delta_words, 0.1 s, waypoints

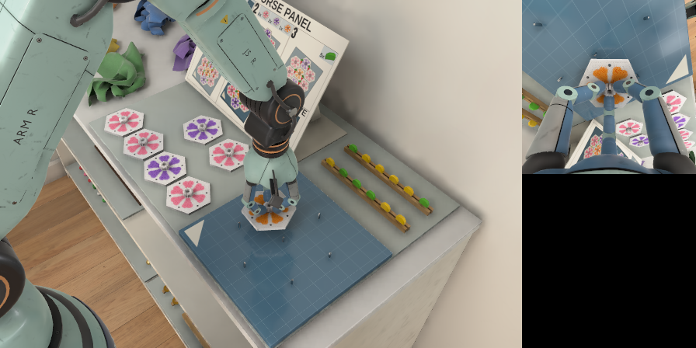R 12 690 569, -1 100 1, -91 -1 42, 15, tips 0 -15 146, 13 8 146, -14 8 146. Base. Camera 776, 0 73 68, 100 1 0

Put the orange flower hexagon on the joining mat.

R right 23 down 8 near 33 tipnear 1 ccw 3 close 14t500510495i487492493m513492493
